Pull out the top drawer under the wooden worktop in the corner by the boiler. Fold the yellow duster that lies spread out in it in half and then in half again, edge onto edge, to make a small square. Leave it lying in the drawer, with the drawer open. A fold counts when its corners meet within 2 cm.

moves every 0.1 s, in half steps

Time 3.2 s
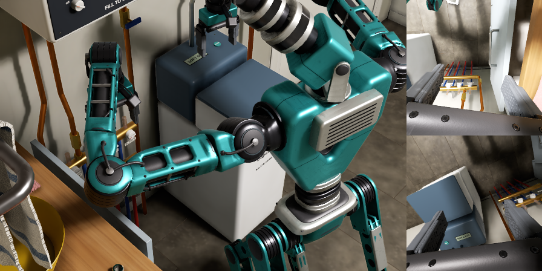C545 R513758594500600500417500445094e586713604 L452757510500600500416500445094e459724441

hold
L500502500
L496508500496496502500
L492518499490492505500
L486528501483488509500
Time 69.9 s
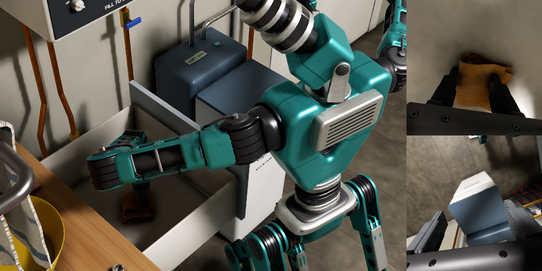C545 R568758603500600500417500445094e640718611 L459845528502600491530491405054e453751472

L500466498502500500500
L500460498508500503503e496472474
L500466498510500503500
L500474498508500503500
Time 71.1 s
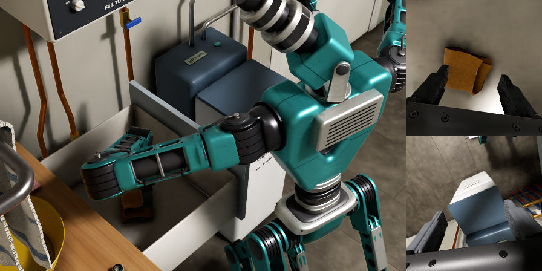C545 R568758603500600500417500445094e640718611 L464833521500600498530499405082e453743459

L529484458502500500505
L522486469502500500500
L513492481
hold
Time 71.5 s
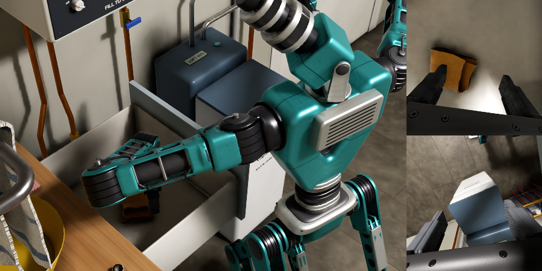C545 R568758603500600500417500445094e640718611 L468831515500600500530500405086e454740452

L500500498500500500500
hold
hold
L494508502504500502497
L486518503508500503496
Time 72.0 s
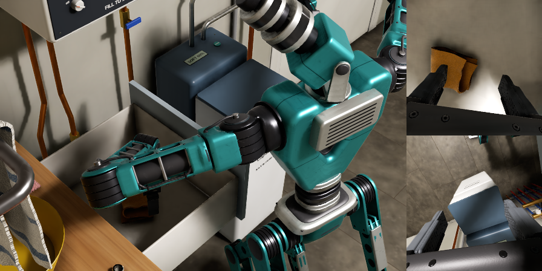C545 R568758603500600500417500445094e640718611 L467832515499600502530502405082e454740452

L478530502514500503500
L474538506518500505497
L472540506520500507500
L474538506520500507497
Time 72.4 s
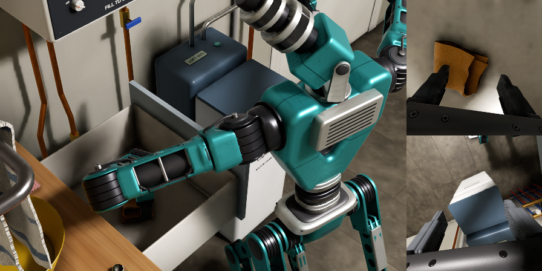C545 R568758603500600500417500445094e640718611 L461840516495599515529516406076e455741450

L482532505514500505500
L490526503508500503497
L496524502504500500500
L500522500504500500497
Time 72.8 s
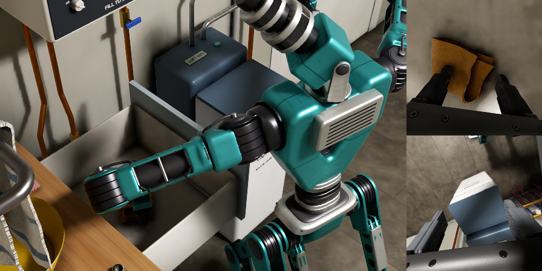C545 R568758603500600500417500445094e640718611 L459846517493598521529522407070e455744451

L500520500
L500516500502500500497
L500510500
L500504498500500500497
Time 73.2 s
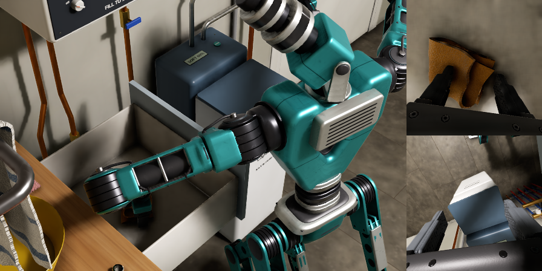C545 R568758603500600500417500445094e640718611 L459849517493597523529524407065e455745451

hold
L500502500498500500497
hold
L500502500500500500497
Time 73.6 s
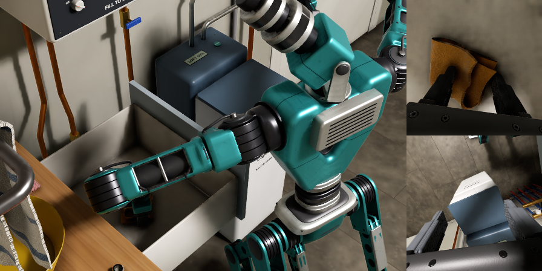C545 R568758603500600500417500445094e640718611 L459849517493597522529523407059e455745452

hold
L500502498500500500497
hold
L500502498500500500497
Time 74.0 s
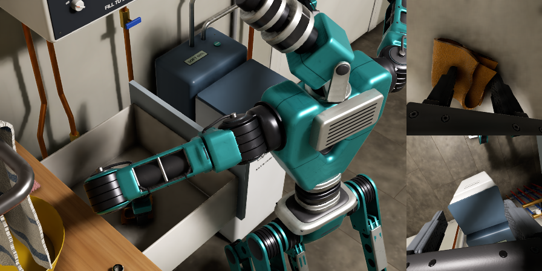C545 R568758603500600500417500445094e640718611 L459849517493597523529524407053e455745452

L500502502
L500502504502500502497
L498502506506500502500
L497502508506500502497
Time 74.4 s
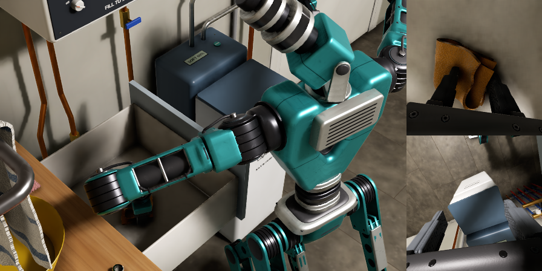C545 R568758603500600500417500445094e640718611 L459849518492596526528527408047e455745451

L497502510508500503500
L497500510508500503497
L495500510510500503500
L497500510510500503497
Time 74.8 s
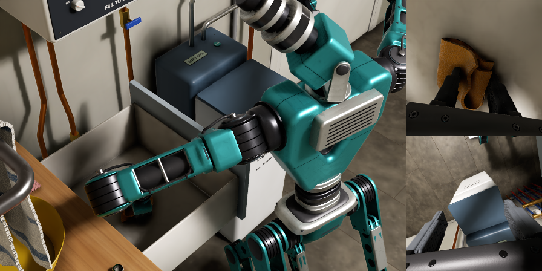C545 R568758603500600500417500445094e640718611 L459849519490595531528533410044e456745450

L495500508508500503500
L496500506506500502497
L498500504
L500500502502500500497
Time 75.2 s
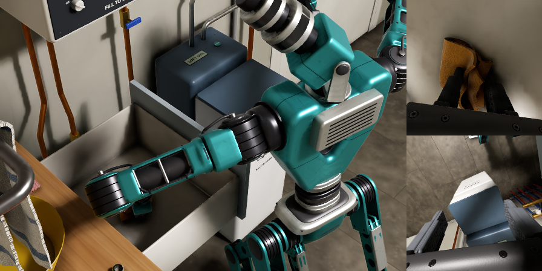C545 R568758603500600500417500445094e640718611 L458849521489593535527537411036e456746450

hold
L500502500500500500497
hold
L500502498500500500497
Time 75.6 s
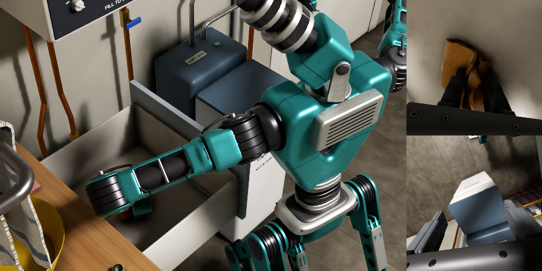C545 R568758603500600500417500445094e640718611 L458849521489593536527538412033e456746450

hold
L500502498498500500497
hold
L500502498498500500497
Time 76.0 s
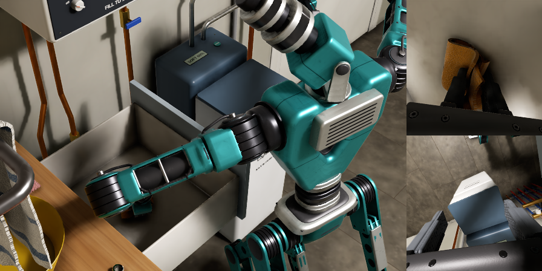C545 R568758603500600500417500445094e640718611 L458849521489593536527538411026e456746450

hold
L500502498500498500497
hold
L500504498498500500497
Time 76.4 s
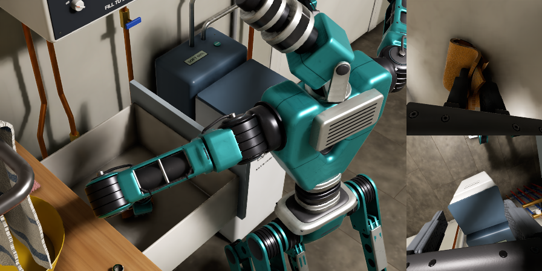C545 R568758603500600500417500445094e640718611 L458848521488592536527538412021e456746449

hold
L500504498498500498497
hold
hold
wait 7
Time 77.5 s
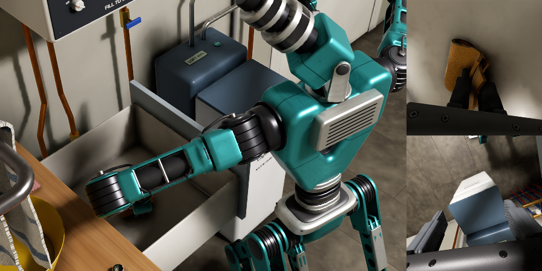C545 R568758603500600500417500445094e640718611 L458848521489593536527538412019e456746450

L498494496496500500500
L498482496490500497500
L498478496482498495497
L498476496476500492496e491486517
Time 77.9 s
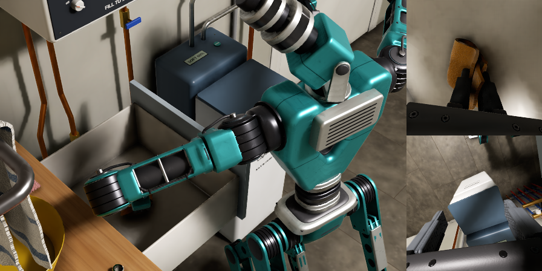C545 R568758603500600500417500445094e640718611 L458845520490595529529531409018e456744450

L497478492471500490508
L495482490467500490497
L497486488465500490500
L495486488467500490500
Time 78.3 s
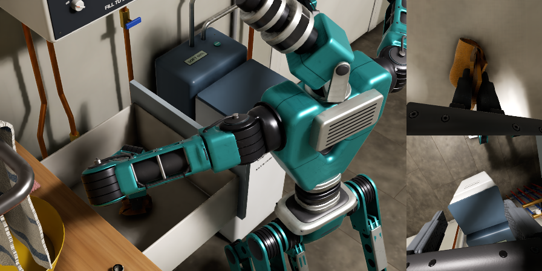C545 R568758603500600500417500445094e640718611 L457841518498600505530505405014e453743456

L495486490467500490500
L495486488465500490500
L495486488465500490497
L495484488465500490496
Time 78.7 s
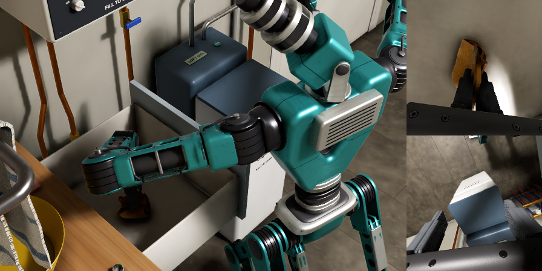C545 R568758603500600500417500445094e640718611 L456838515506598479529478407012e452744465

L495484490467500490500
L495486490471500490500
L497488492476500492500
L498492496484500495496
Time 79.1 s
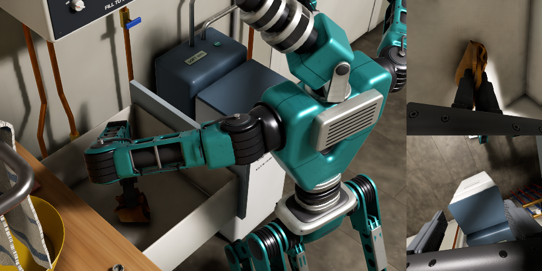C545 R568758603500600500417500445094e640718611 L455834513513590458527456414011e451746474

L500496498492500497508
L500500498496500500508
L500500498498500500508
L500500500
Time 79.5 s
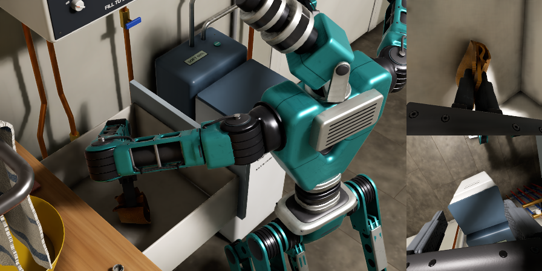C545 R568758603500600500417500445094e640718611 L455834513514588455526453416011e451747475

hold
hold
hold
hold
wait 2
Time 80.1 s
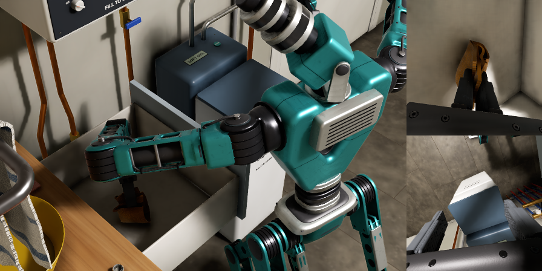C545 R568758603500600500417500445094e640718611 L455834513514588455526453416011e451747475

L498508502498500500500
L498518506496500500500e500502522
L497528510496500500500e504512528
L495532516496500500500e508522531
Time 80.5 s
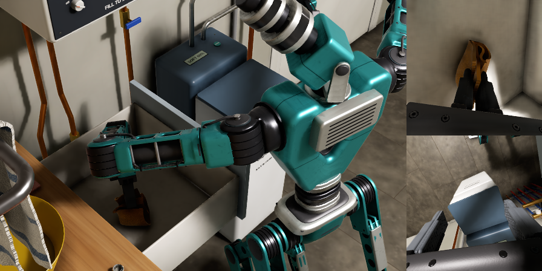C545 R568758603500600500417500445094e640718611 L454838514514587453526451417011e452748479

L493532522e510524537
L492528528498500500500e509520539
L492524528e510516537
L492520526
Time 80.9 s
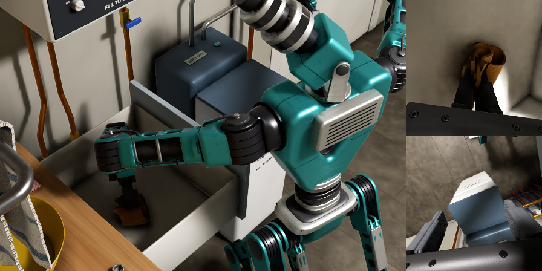C545 R568758603500600500417500445094e640718611 L453844519514587452526450417011e454753487

L492514524
L495510518
L497506510
hold
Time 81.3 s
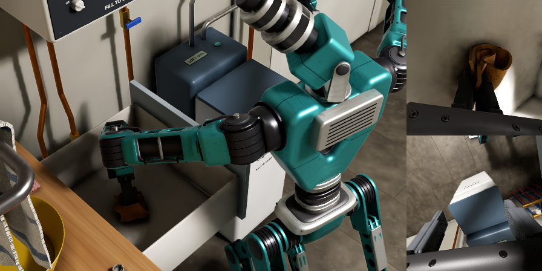C545 R568758603500600500417500445094e640718611 L451846524514586452526450418012e456755492

L500502500
hold
L500502500502500500519
hold
L498500502
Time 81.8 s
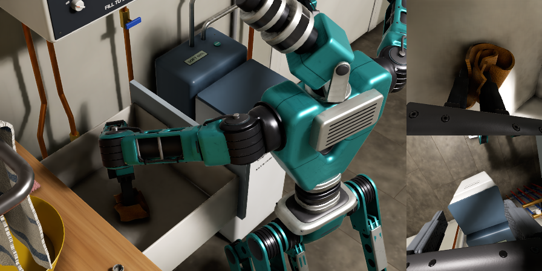C545 R568758603500600500417500445094e640718611 L451847524514587452526450417027e456755492

hold
L500498504
L497500508
L495500516
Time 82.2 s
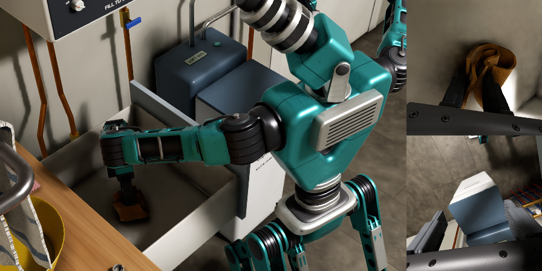C545 R568758603500600500417500445094e640718611 L451846525514587452526450417031e456755493

L495500520
L494500524
L493500522
L495500518
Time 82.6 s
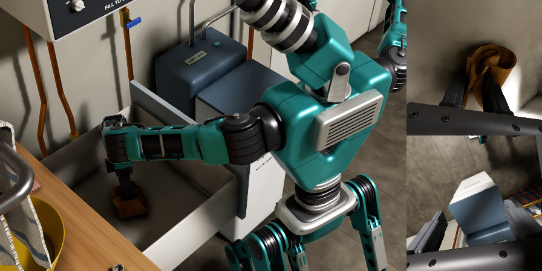C545 R568758603500600500417500445094e640718611 L449846530514587452526450417031e458757497

L497500510
hold
hold
hold
L498498500504500500503
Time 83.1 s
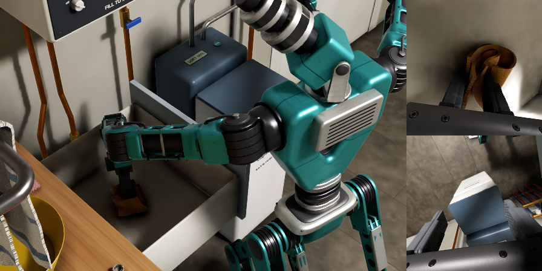C545 R568758603500600500417500445094e640718611 L449846531514587453526450417031e458757498

L498498502508500503510
L498498506516500505500
L497496510524500508508
L495494510529500510500
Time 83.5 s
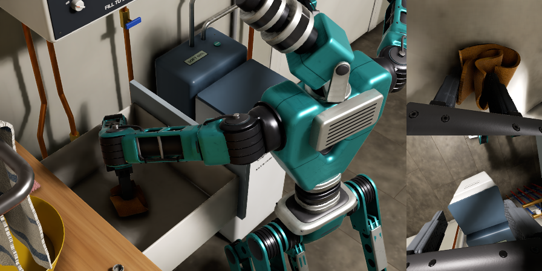C545 R568758603500600500417500445094e640718611 L449846532511592463528461412048e455754492

L495492510531500510508
L497492512530500508500
L497494510526500508500
L498496506520500505500
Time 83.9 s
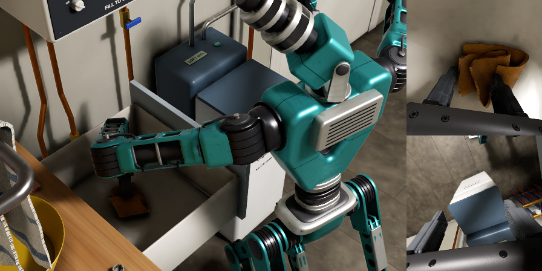C545 R568758603500600500417500445094e640718611 L448844534504599484529484406056e453751481

L500496504512500503500
hold
L500500500502500500503
hold
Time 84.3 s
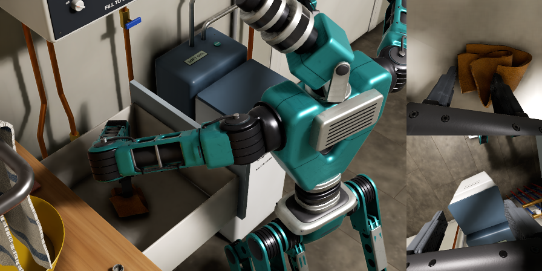C545 R568758603500600500417500445094e640718611 L448843535503599490530490405056e452750478

hold
hold
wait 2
L502490498502500500500e496488494
L502476496506500502510e496480478
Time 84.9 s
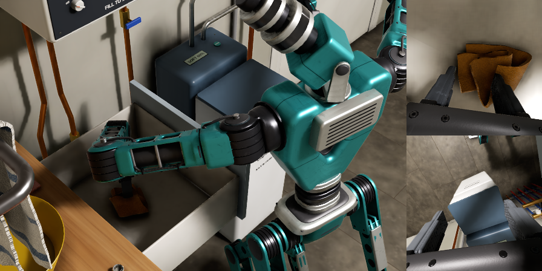C545 R568758603500600500417500445094e640718611 L448843535503600491529491405059e452749477

L503458492510500503500e495472460
L505446486512500503524
L509442485510500503500
L513444483506500502518
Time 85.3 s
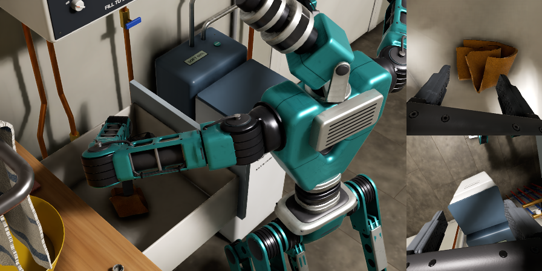C545 R568758603500600500417500445094e640718611 L449832532500600499530499404081e451743467

L511456485
L507472488
L504486496
hold
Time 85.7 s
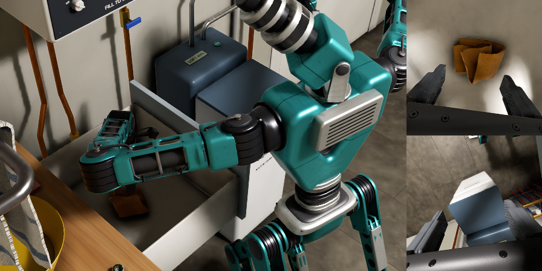C545 R568758603500600500417500445094e640718611 L451825529499600500530500405090e452740462

L500500500
hold
L498502500500500500497
L496510498496504500496
L496522498492508497500
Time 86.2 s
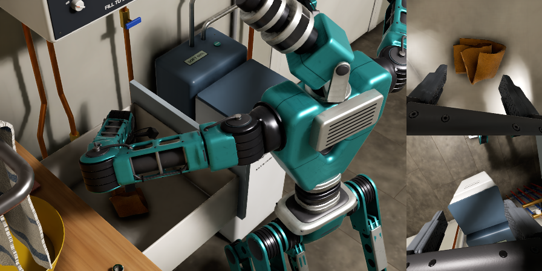C545 R568758603500600500417500445094e640718611 L451825529500600499529499404086e451740463

L492538495488512497497
L488552495484516497500
L486554495484516497497
L488550495486514497500
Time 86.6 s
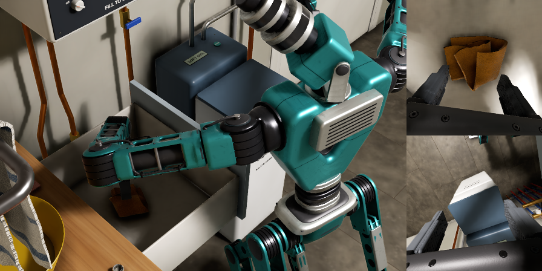C545 R568758603500600500417500445094e640718611 L449834528502599489519489402080e451745471

L492542495490510497497
L496534498494506500500
L498530500498502500497e503510516
L498528500e501504516
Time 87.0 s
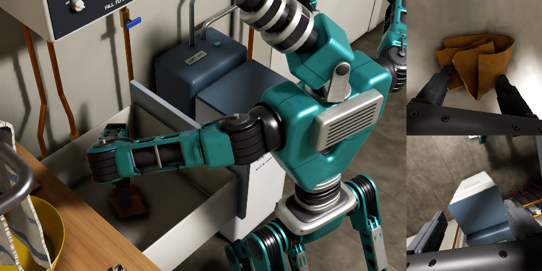C545 R568758603500600500417500445094e640718611 L447844528502598483513482402074e452749476

L500526500500500500497e503510508
L500520500e504512506
L502514500
hold
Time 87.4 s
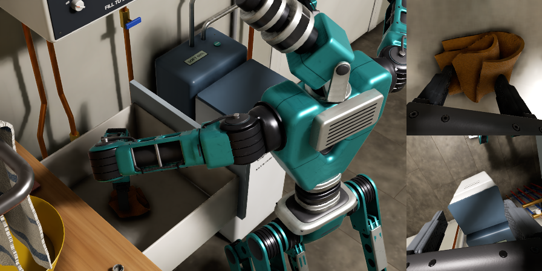C545 R568758603500600500417500445094e640718611 L447848528502598482513482402071e453751478

hold
hold
L500502502498500500497
L500502506496500500500
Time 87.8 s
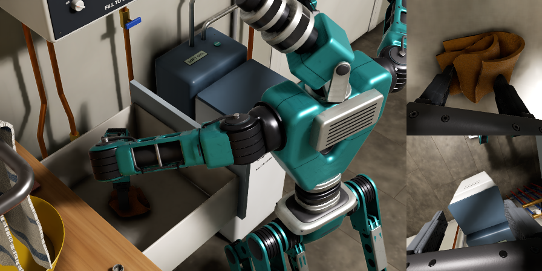C545 R568758603500600500417500445094e640718611 L447848528502598482513482402068e453751479

L500502506496500500497
L499502508496500500500
L499502508494500500497
L499502508494500500500
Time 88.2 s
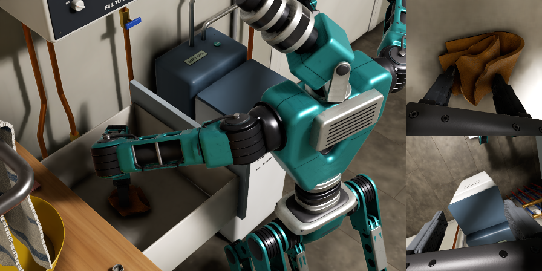C545 R568758603500600500417500445094e640718611 L447848530502598479512478403062e453752482

L500502506494500500497
L500502506494500500500
L500504504496500500497
L500504502
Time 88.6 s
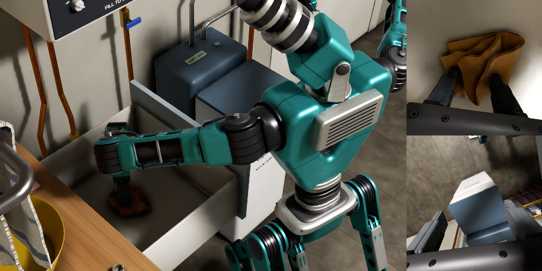C545 R568758603500600500417500445094e640718611 L447848531502597476512476404055e454753485

L500502500500500500497
hold
L500504498498500500497
hold
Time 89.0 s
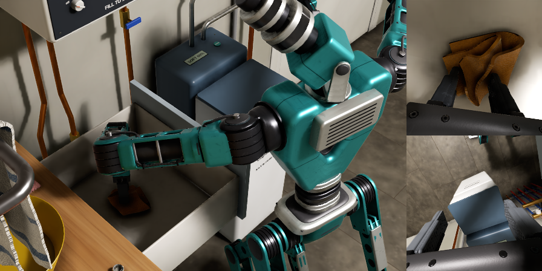C545 R568758603500600500417500445094e640718611 L447848531502597476512476404049e454753485

L500502498500500500497
hold
hold
hold
L500502498492500499497
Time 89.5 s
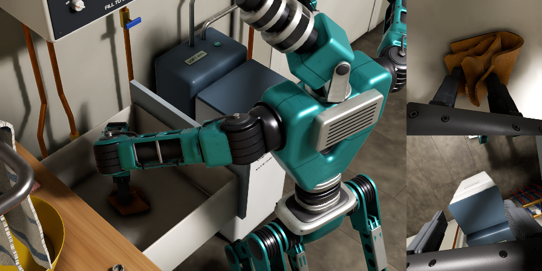C545 R568758603500600500417500445094e640718611 L447848531502597476512476404046e454753485

L500500498488500497508
L500498502484500497497
L500498504480500499500
L500500506480500499500
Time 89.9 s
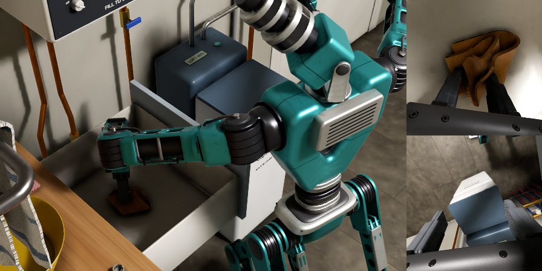C545 R568758603500600500417500445094e640718611 L446848532504594465512465407040e455754491

L500502506482500497497
L500502506484500497500
L502502504488500499497
L502502502494500500500
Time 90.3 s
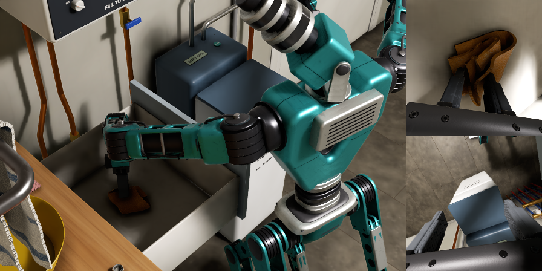C545 R568758603500600500417500445094e640718611 L446847533506589456511455411034e458757499

L500502500496500500497
hold
hold
hold
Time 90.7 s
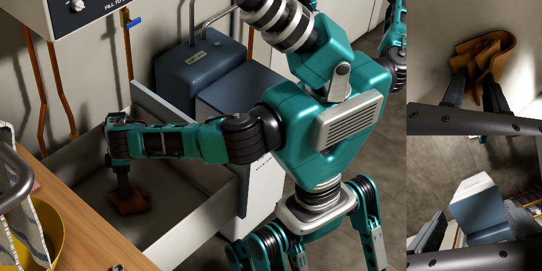C545 R568758603500600500417500445094e640718611 L446847533506588453511453412031e459757500

L500504498506500500497
L500504498512500501500
L500504498520498503500
L500504500528500504504
